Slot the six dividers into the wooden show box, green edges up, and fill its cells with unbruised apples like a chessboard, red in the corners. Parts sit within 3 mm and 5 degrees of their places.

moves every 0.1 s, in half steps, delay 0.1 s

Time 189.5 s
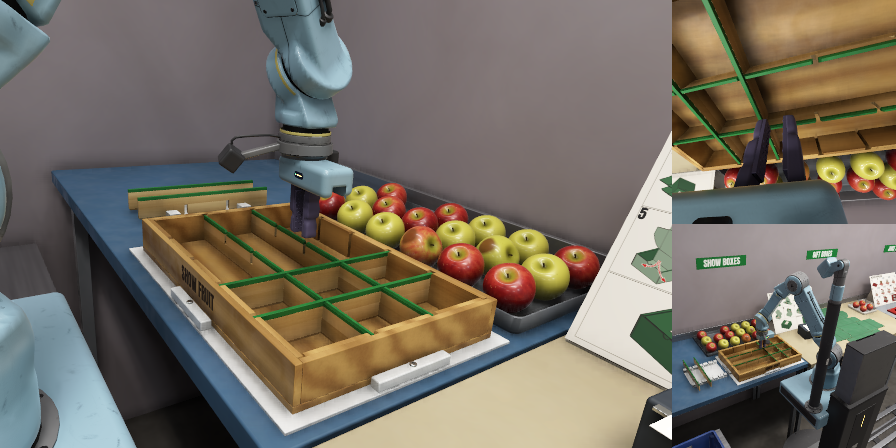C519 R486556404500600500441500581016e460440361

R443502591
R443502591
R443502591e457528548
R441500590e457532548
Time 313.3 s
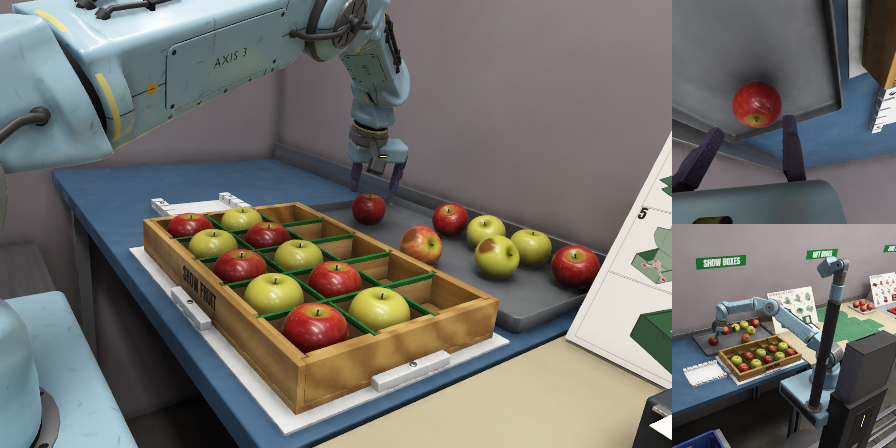C519 R508559475490597523407500463072e487490389

hold
R500500500
hold
hold
hold
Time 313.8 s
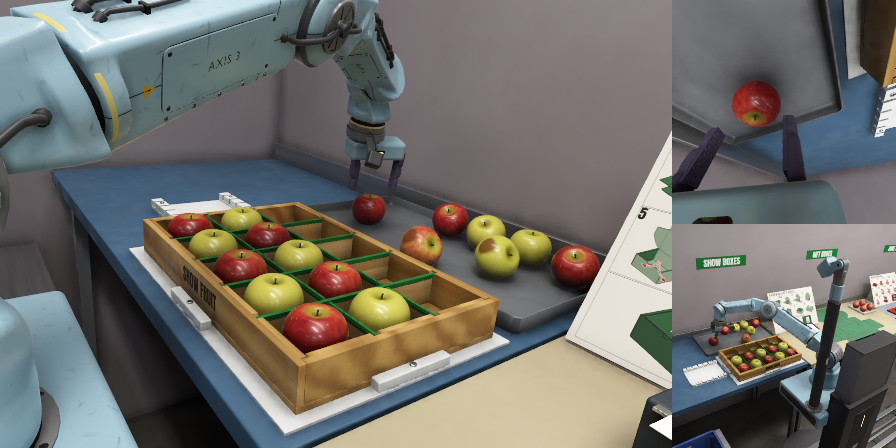C519 R508558476492598520407500463072e485490391

R500518503
R498534507
R498544510
R498542510500502500500
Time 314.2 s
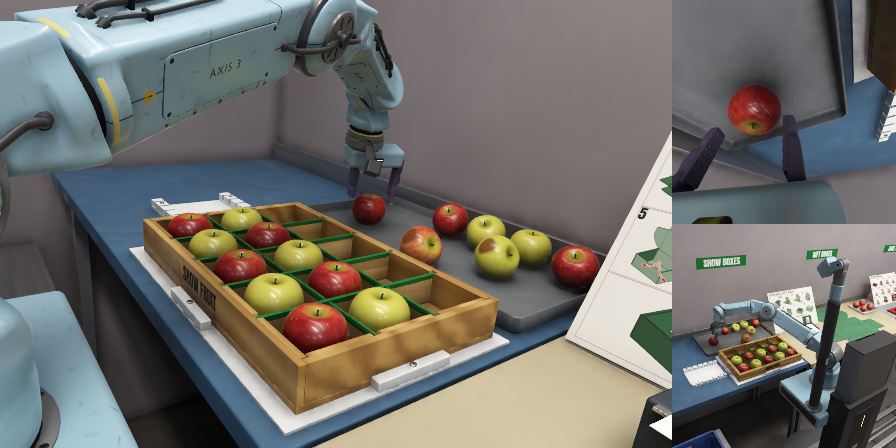C519 R508562476492598520407500463072e485493391

R500530508
R501516504
R501506501
hold
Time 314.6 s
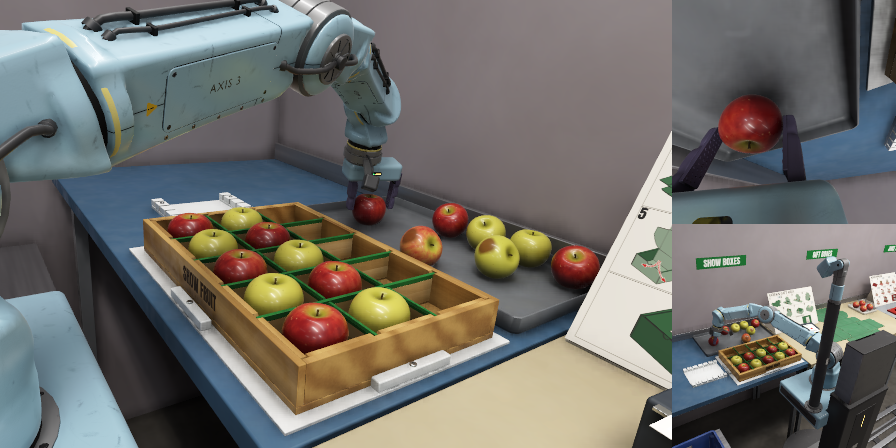C519 R508568478492598520407500464072e485498393

hold
R500500500500500500490
hold
hold
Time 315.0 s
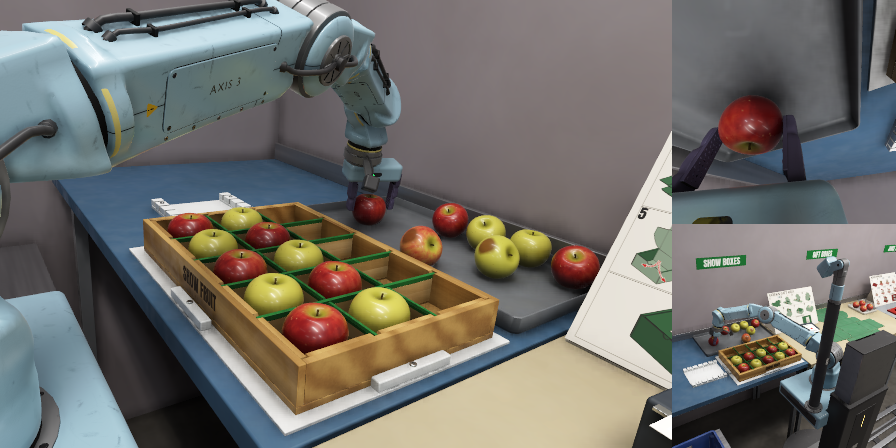C519 R508569478492598520407500464071e485499394

hold
hold
hold
R500500500500500500503
hold
R500500500500500500496
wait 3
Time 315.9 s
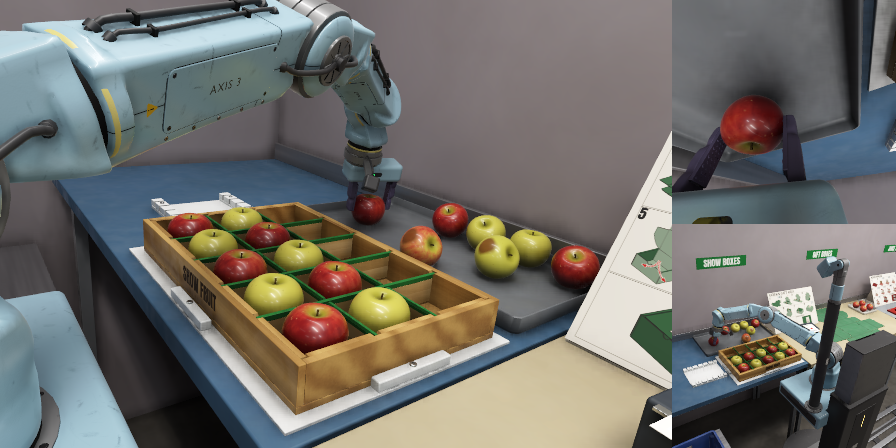C519 R508569478492598520407500464064e485499394

hold
hold
R500476500
R496452498
R483424488500510500500
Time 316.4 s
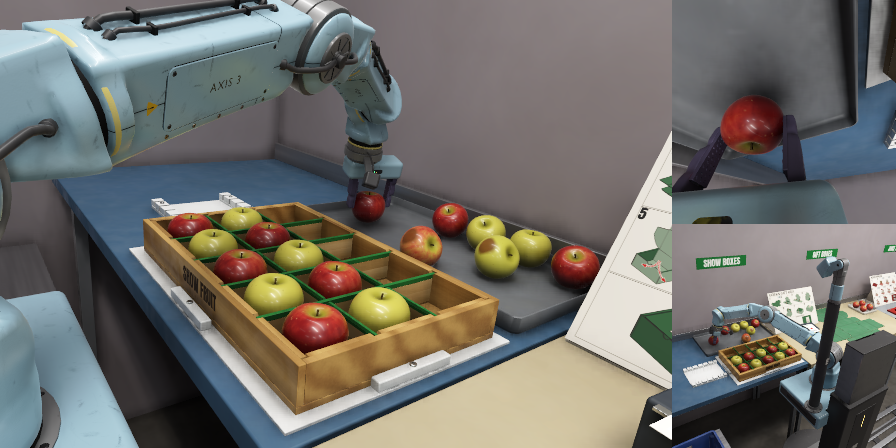C519 R508566478492598520407500464063e485498393

R468416475499522499500
R452434460499526499500
R438464451500524500500
R431486444500524500500
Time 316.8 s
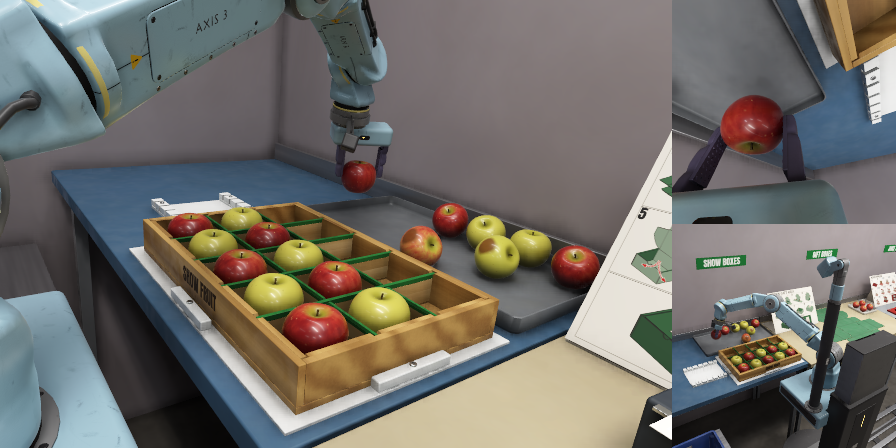C519 R499551472496598521402500478063e481479388

R422492436500528500500
R415500432500530500500
R418510432499530501500
R424524439499528501500
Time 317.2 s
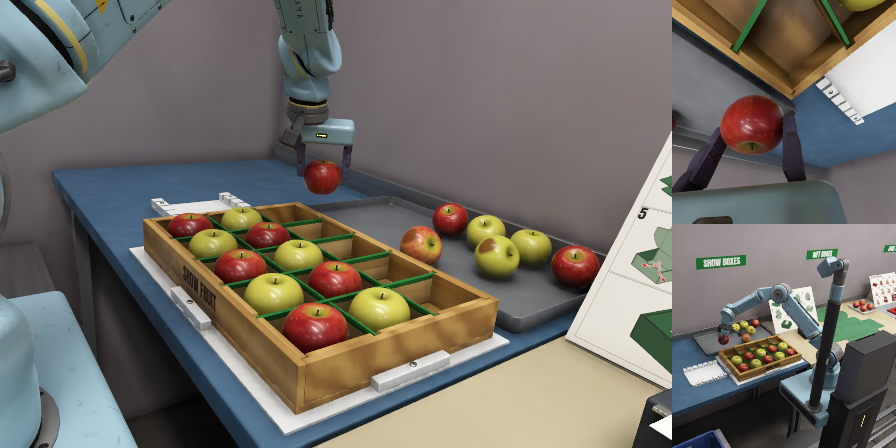C519 R482551458500598522400500500063e472460379

R444542454499522499500
R464554470499516499500
R482552487
R493536495
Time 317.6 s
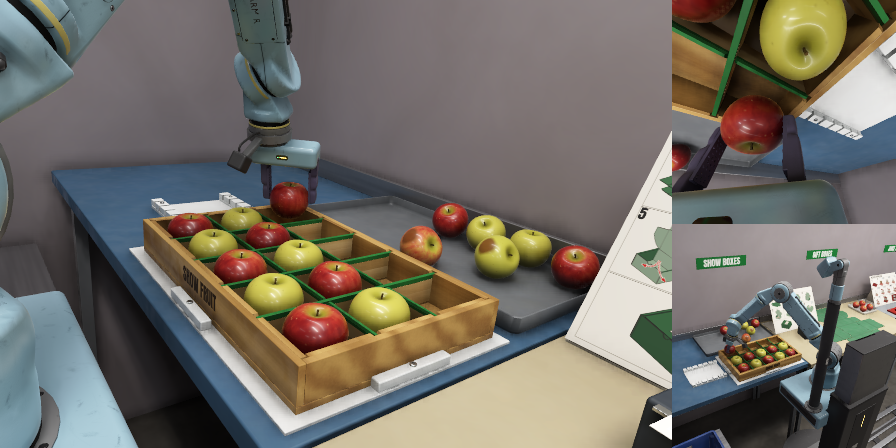C519 R472560449503598521401500515063e462454378

R499516499
hold
hold
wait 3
R500506500
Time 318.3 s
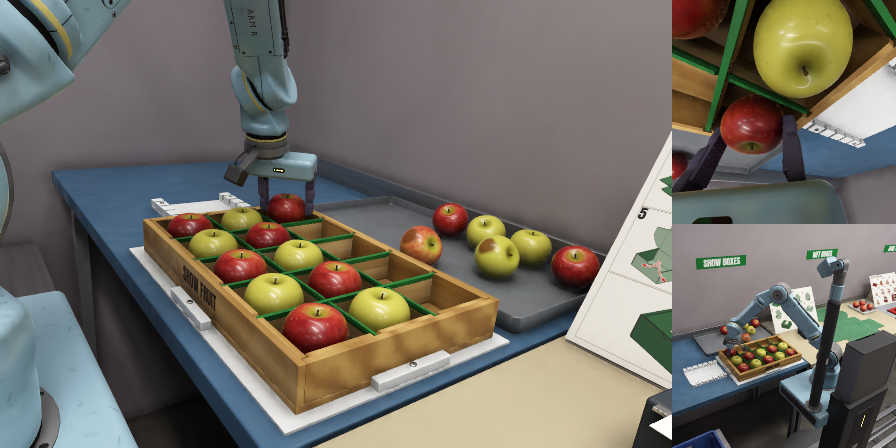C519 R471563449503598521401500515063e462456380

R501514501
R501516501
R501514499
R500510497
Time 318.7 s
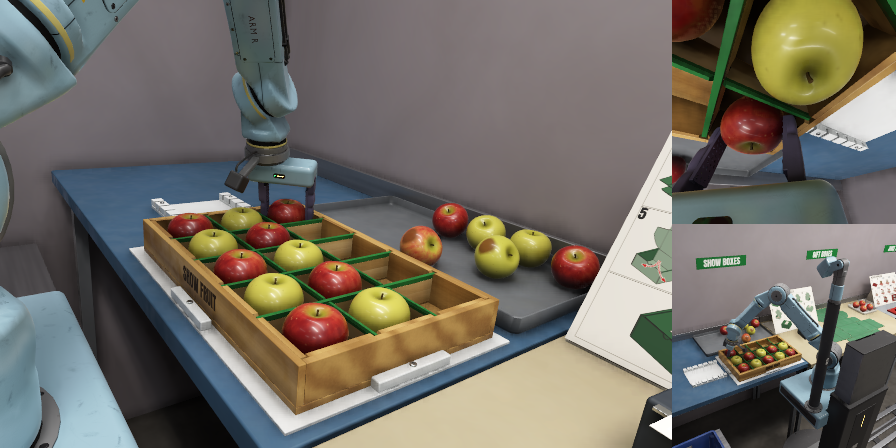C519 R471566449503598521401500515063e462458381

R500506500
hold
hold
R500502500500500500510
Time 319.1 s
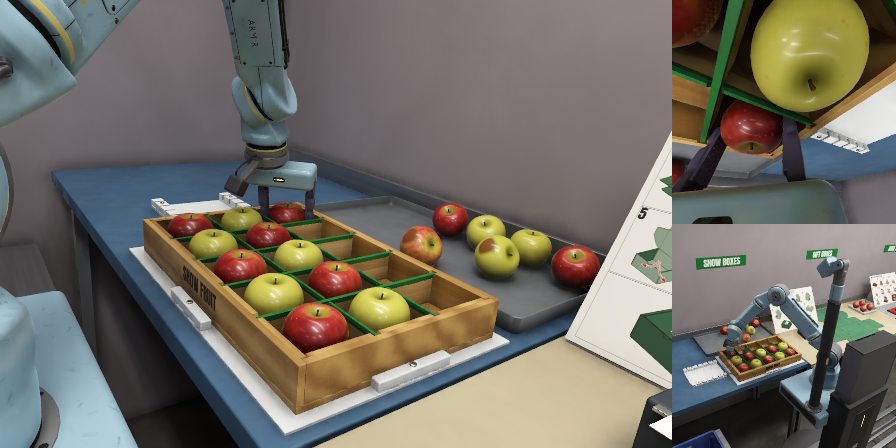C519 R471567449503598521401500515063e462458382

R500502500500500500504
R500500500
hold
hold
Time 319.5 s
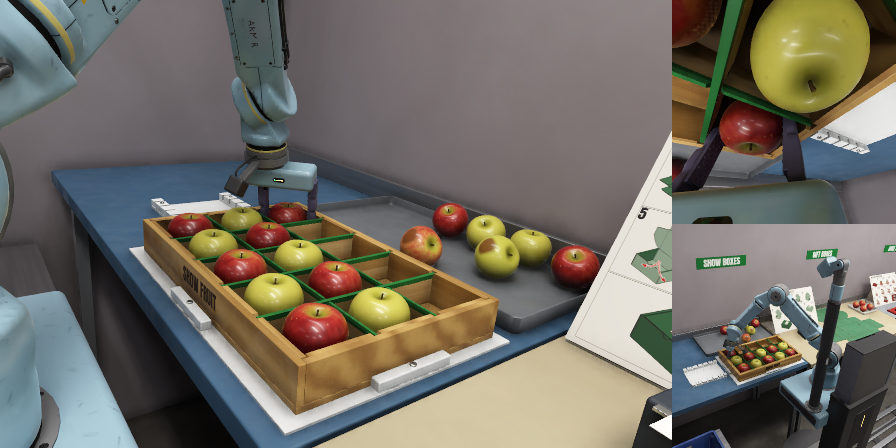C519 R471567449503598521401500515067e462458382

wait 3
R500498500
R500492500
R499476499
R503458500
R528452501499500499500e516482477
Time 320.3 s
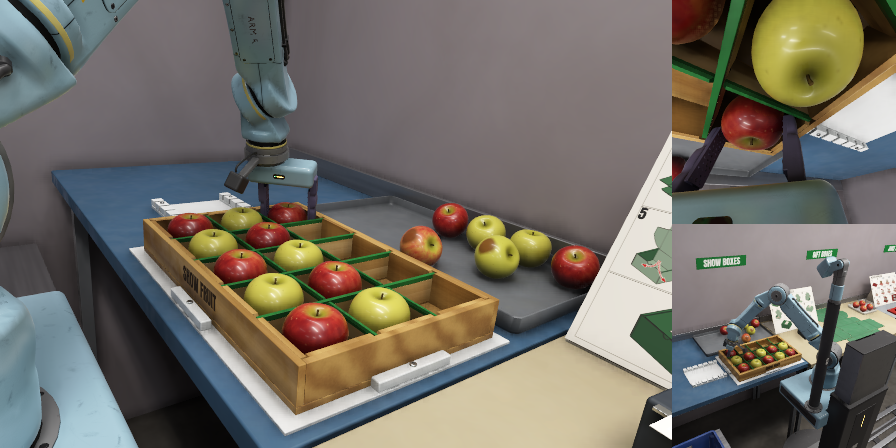C519 R471565449503598521401500515067e462457381

R558456504499498496505
R588474503499496490500
R602492504498496486500
R610502504499496484500
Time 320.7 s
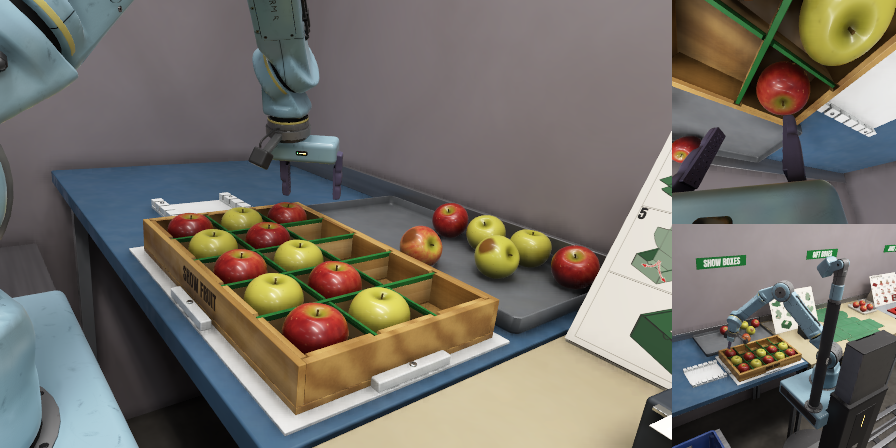C519 R483556449507598521401504513072e467455377

R615500503499496484500
R612498503498496483500
R613500504498498483500
R613500504499496484500
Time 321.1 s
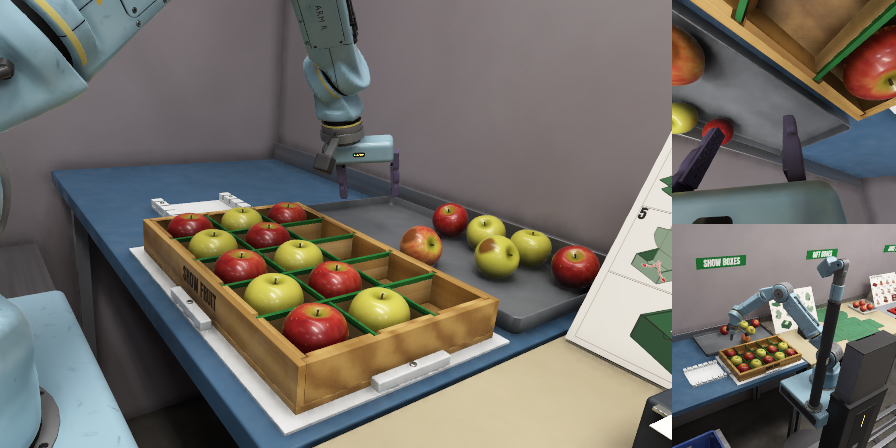C519 R507556450518596519402516510072e474460377

R613500504501496483500
R610504504501496483500
R607510504499496484500
R598518502499498487500
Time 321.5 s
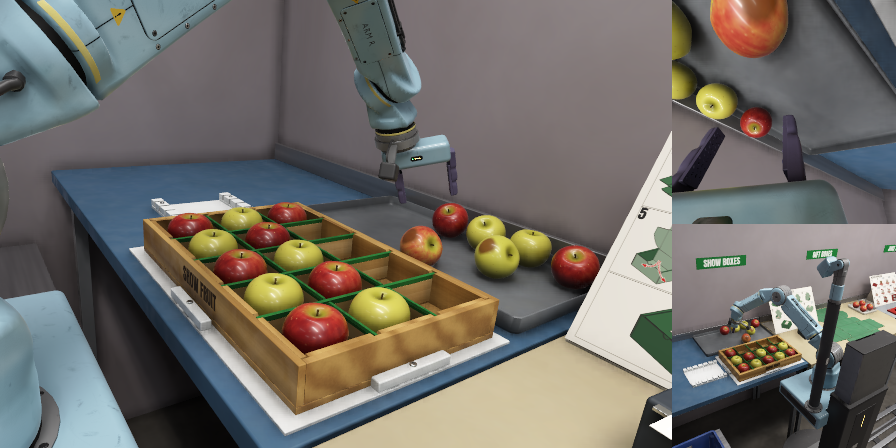C519 R529556451528594519404527507072e483468379

R579522503500498489500
R561522504
R544520503
R523512501
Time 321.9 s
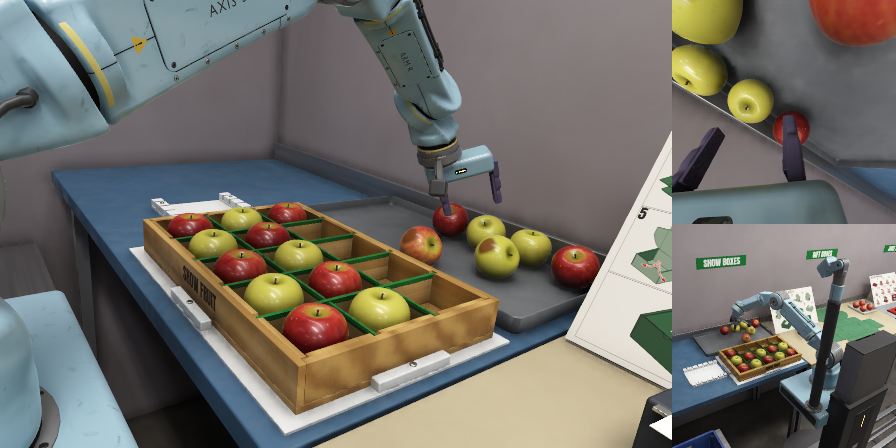C519 R550560452536591520407535505072e491478380

R506504500
hold
hold
hold
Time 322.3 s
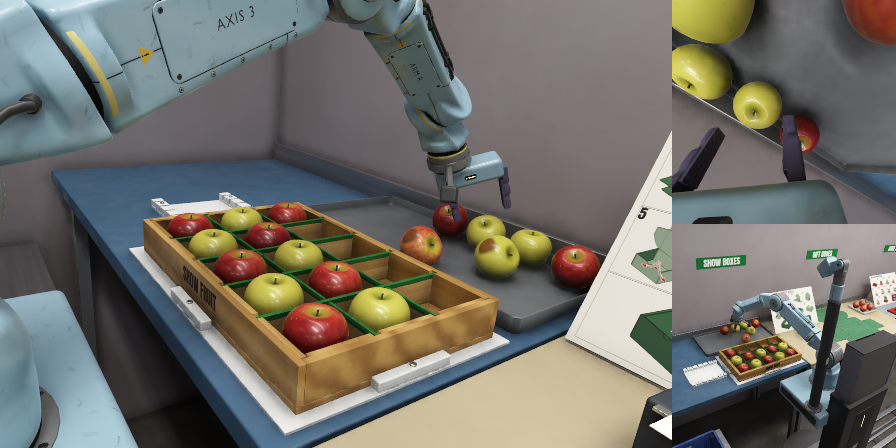C519 R553562452536591520407535505072e493481380

hold
R507516502
R514532506
R518544508
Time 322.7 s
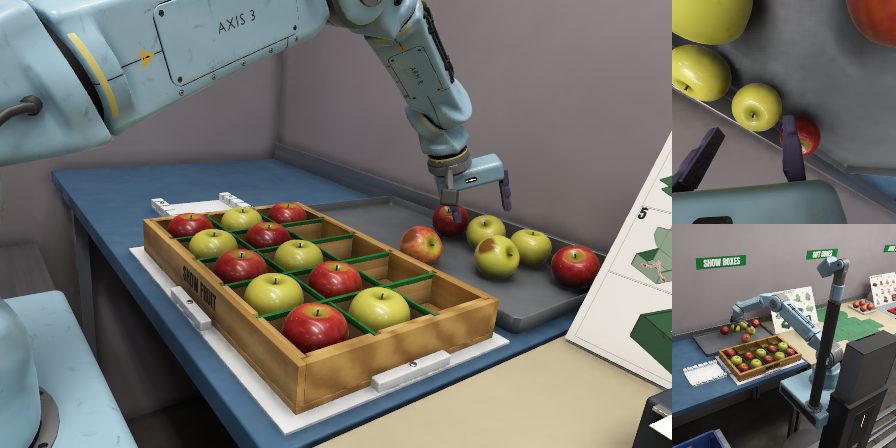C519 R553563452536591520407536505072e493482381

R517538509
R514528506
R508514503
R504504502
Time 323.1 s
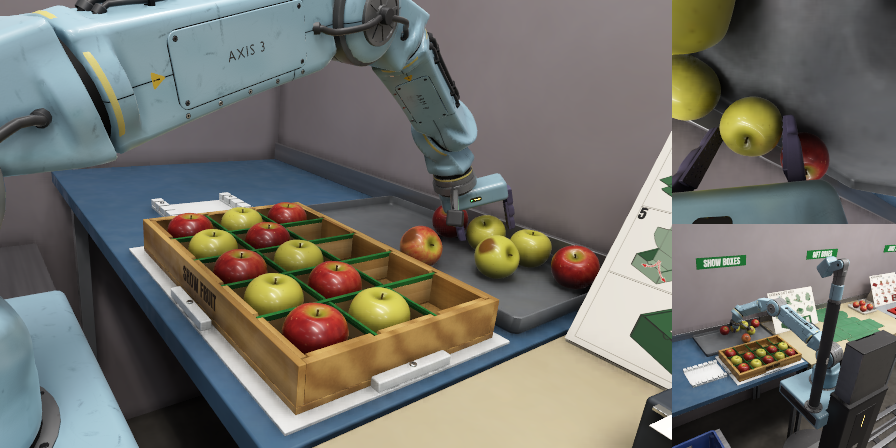C519 R557571454536591520407535505072e496491383

hold
R500500500
R500498500499500499490
R500500500
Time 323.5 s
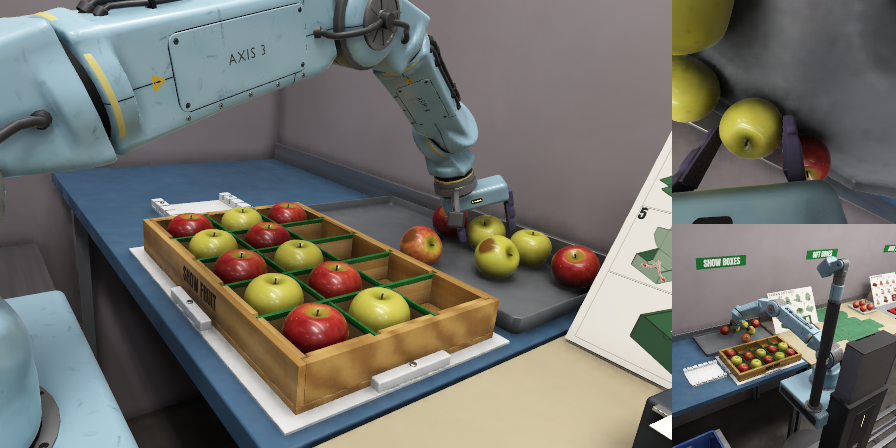C519 R557572454536591520407535505072e496492383

R500500500500500500500
hold
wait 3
R500502500
R500502500500500500496
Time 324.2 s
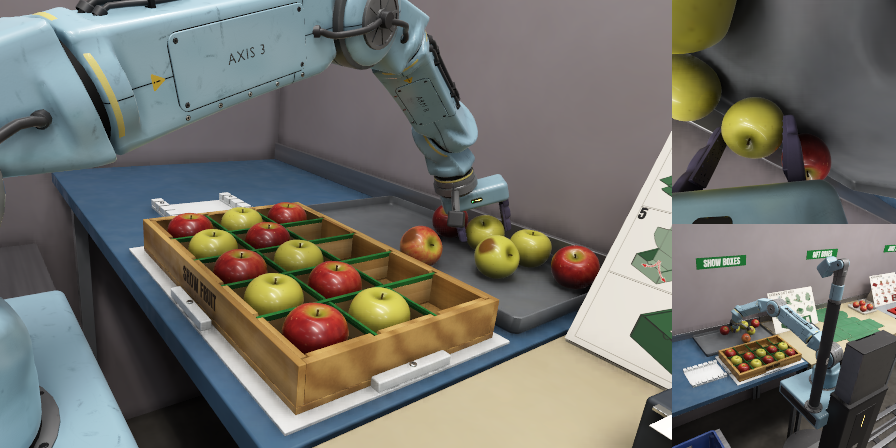C519 R557571454536591520407536505064e496491383

hold
hold
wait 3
R500482500
R497458500
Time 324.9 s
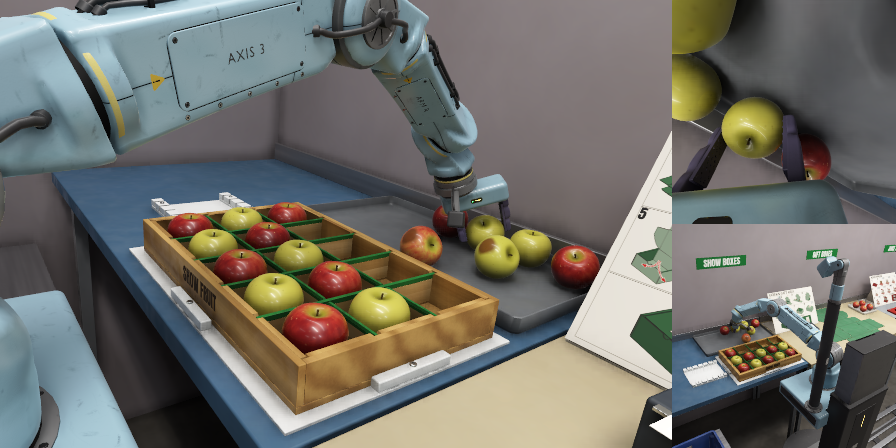C519 R557571454537591520407536505063e496491383

R489428497496502504500
R475414491491504508500
R448424485487504512500
R422444477485506514500
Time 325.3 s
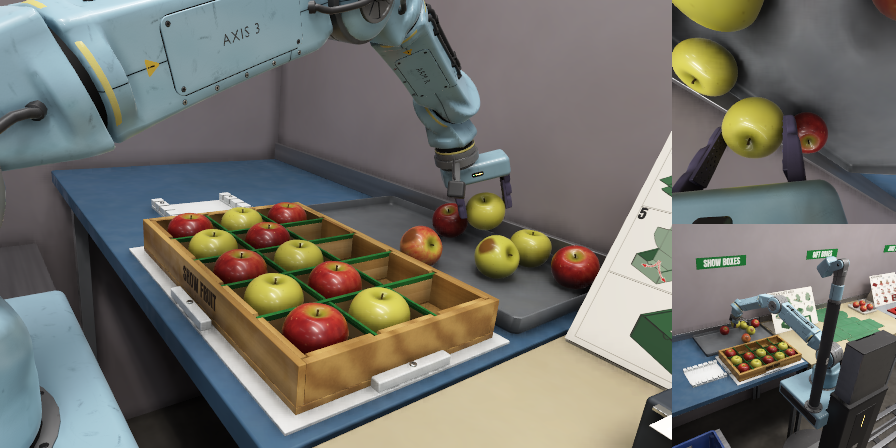C519 R555559453534593516406533506063e494484381

R406474472485506514500
R401490469485506514500
R397500468484506515500
R397500468484506515500
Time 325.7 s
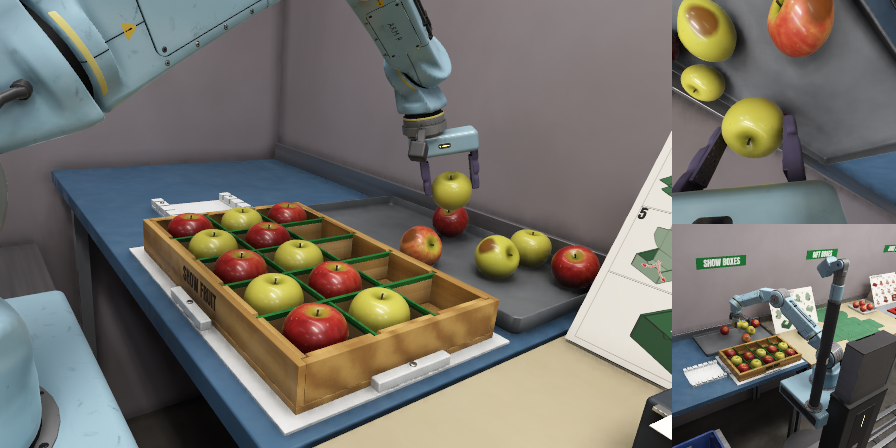C519 R536551447524597505403524507063e485471380

R395500469484506515500
R398500469487506515500
R395502469487506515500
R395502469485506516500
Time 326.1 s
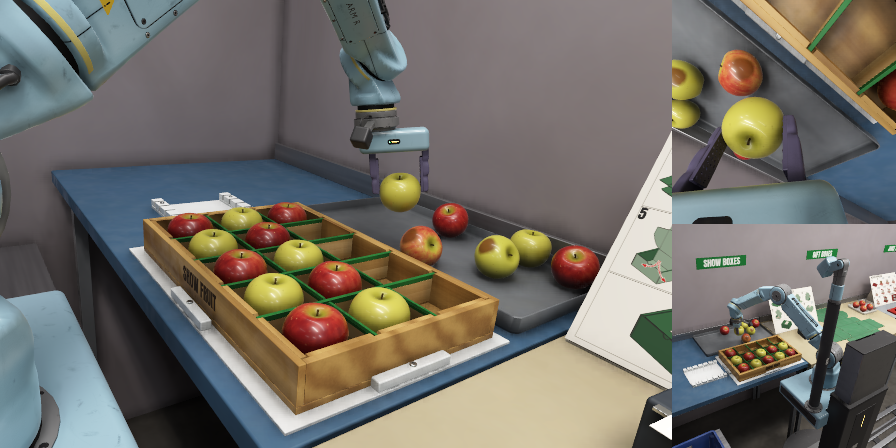C519 R514551441513599494401514509063e476462379

R395508469485506516500
R402516471487506515500
R422530477490506512500
R445544485493504510500
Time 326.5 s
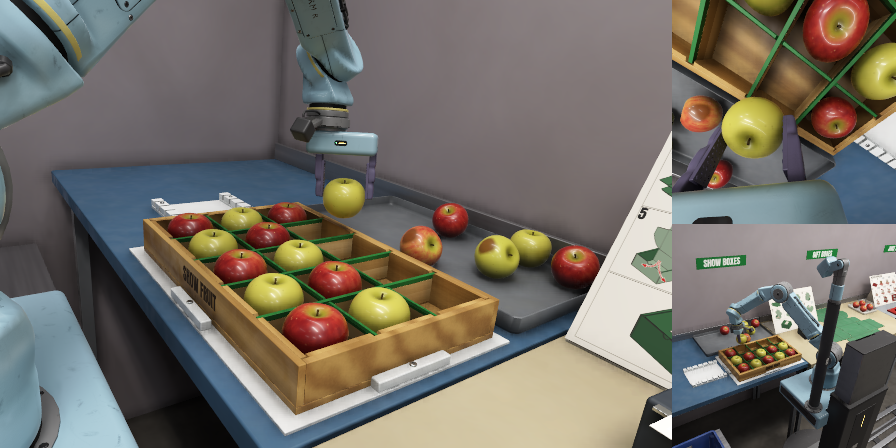C519 R492553434501599484401504513063e469457378

R472548490494502505500e508520514
R487540495
R496524498
hold
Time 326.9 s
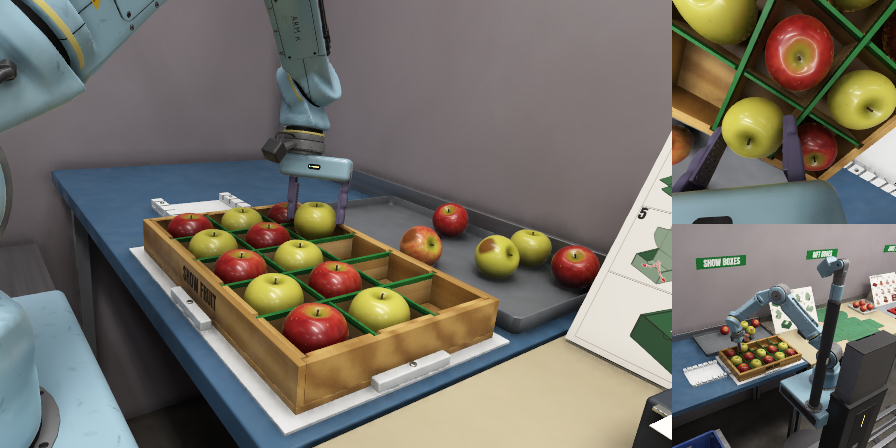C519 R484562432496598479401500515063e470461381

hold
hold
hold
R503506500
R503512500
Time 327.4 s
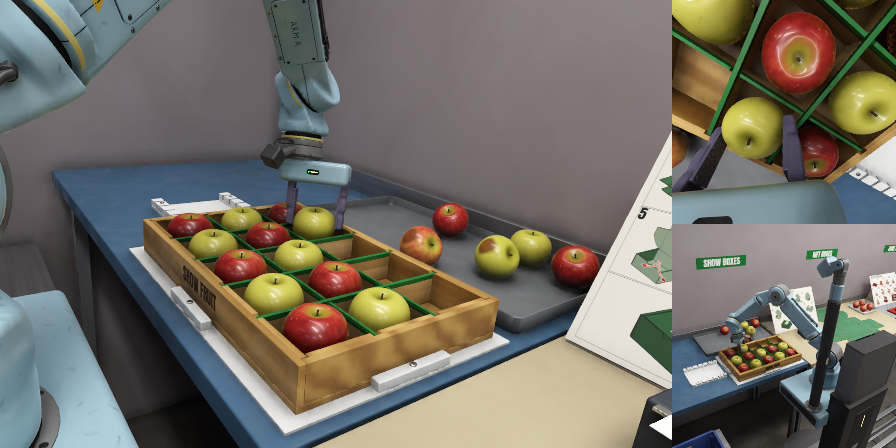C519 R483563432497598479401500515063e470461381

R503516500
R500514500
R500510500
R500504500
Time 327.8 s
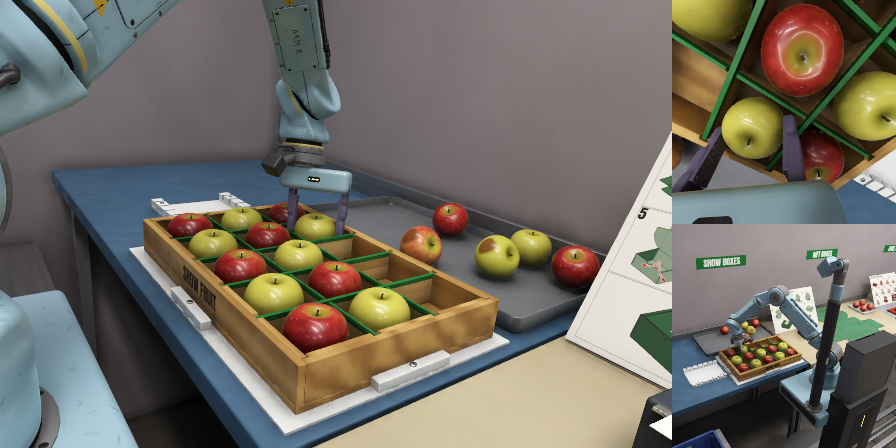C519 R484567432497598479401500515063e471463382

hold
R500500500
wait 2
R500502500500500500510
R500502500500500500504
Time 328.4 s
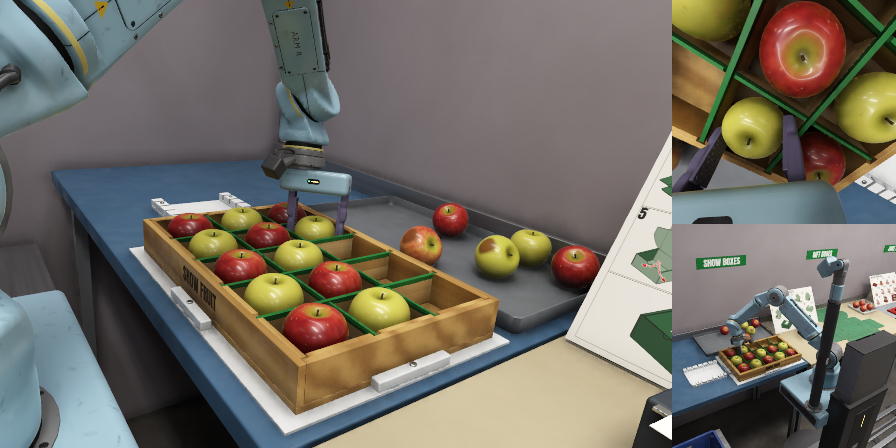C519 R484567432497598479401500515064e471463383

hold
R503500500
hold
hold
hold
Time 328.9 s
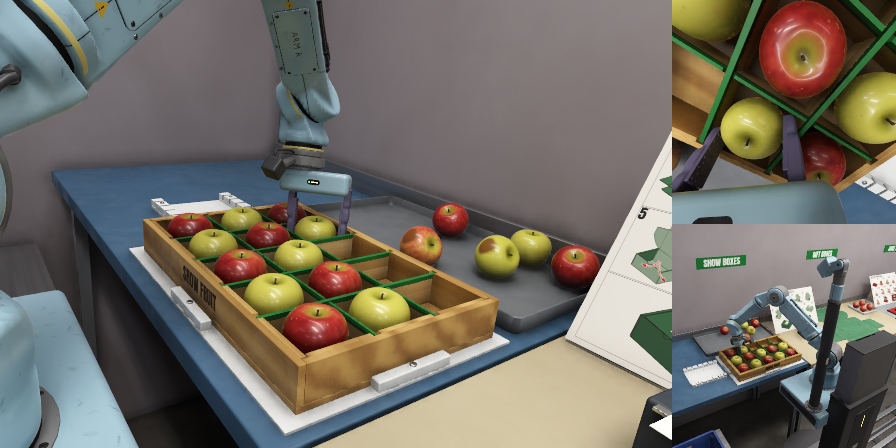C519 R484567432497598479401500515067e471463383

hold
R500498500
R500492500
R499474499
R503460503503500500500
R526462519510502496500
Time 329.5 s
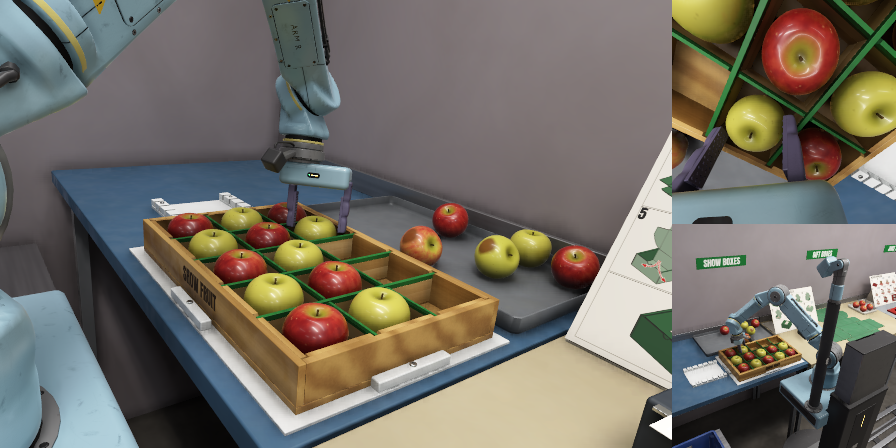C519 R484563432497598480401500515067e470462382

R554472537516504491505
R575484548523506487500
R584496556530506486500
R590500559533506483500
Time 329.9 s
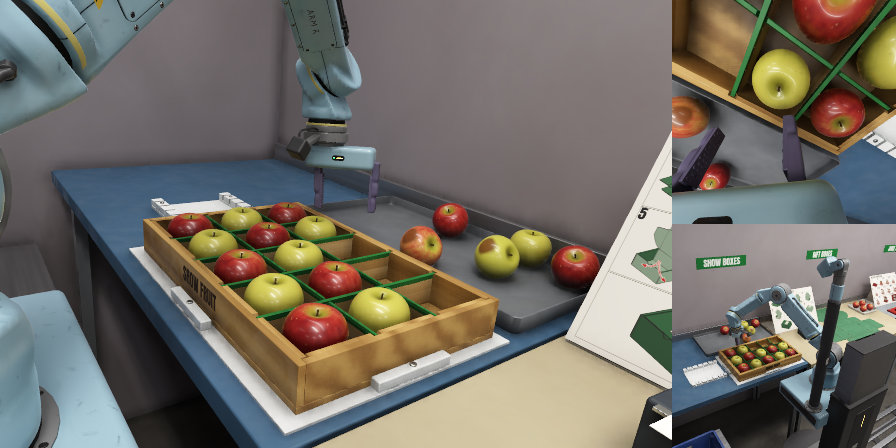C519 R494558439502600491402504518072e472461380

R592500562533508480500
R591500560532508481500
R591500560533508480500
R590502559533508480500
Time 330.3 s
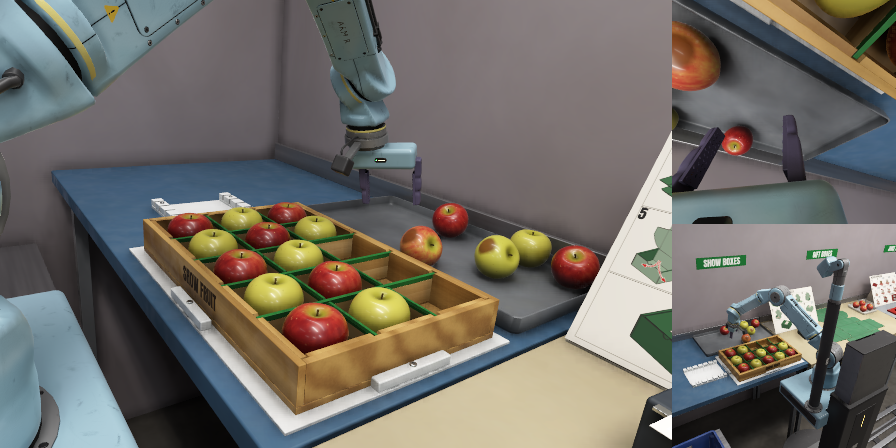C519 R516558453517597517404512526072e478466380

R588502560533508480500
R581508553529508481500
R568510544523506484500
R554514535516504491500
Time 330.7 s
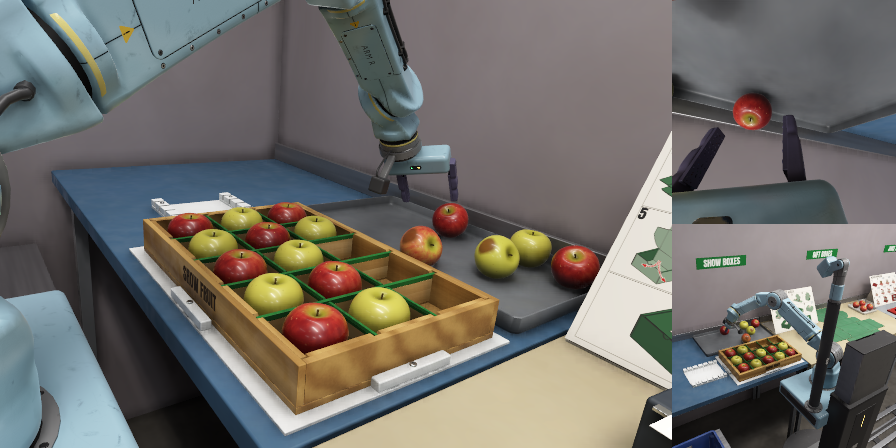C519 R534559465532588536408519534072e483474383

R540518526507502496500
R521512514
hold
hold
